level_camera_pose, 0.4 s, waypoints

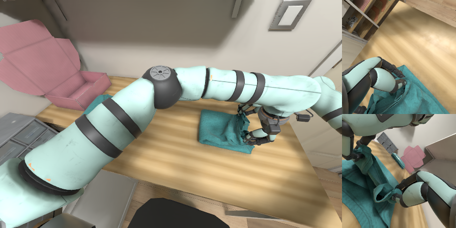R 277 379 311, -36 93 9, -91 -37 17, 0, tips 15 37 103, 19 48 106, 3 42 104. L 244 380 192, -51 85 13, -82 -52 22, 0, tips 15 -38 103, 19 -50 106, 3 -40 102. Base. Camera 442, -4 76 65, 100 5 0
R569595328464593509409463517000t500500500i500500500m500500500 L561595298449585513418448522000t500500500i500500500m500500500 B500500500

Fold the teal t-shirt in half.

R572600327463592510409462517000t503530482i497474486m501491495 L564601297448584515419446522000t502472483i497526487m501505497
